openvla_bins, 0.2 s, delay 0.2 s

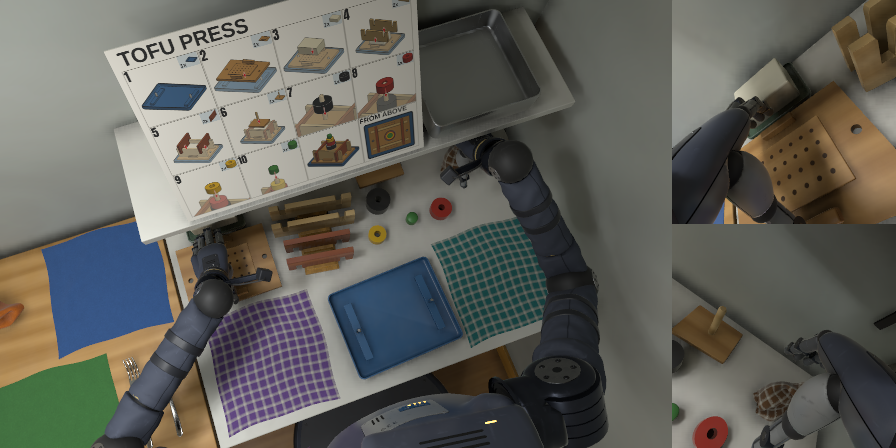R 249 -139 1097, -1 30 95, -33 -90 28, 96, tips 15 -12 123, 21 106 124, 4 106 125, -13 107 122, -28 104 102. L -249 97 1170, -1 30 96, 33 90 -28, 96, tips 15 35 106, 21 -127 108, 4 -129 109, -13 -127 109, -28 -118 91. Base. Camera 1180, 1 -30 -96

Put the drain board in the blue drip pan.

128 128 128 128 128 128 255 128 128 128 128 128 128 128 128 128 128 128 128 128 128 128 128 127 124 128 128 128 255 128 128 128 128 127 127 128 128 128 128 128 128 128 128 128 128 128 128
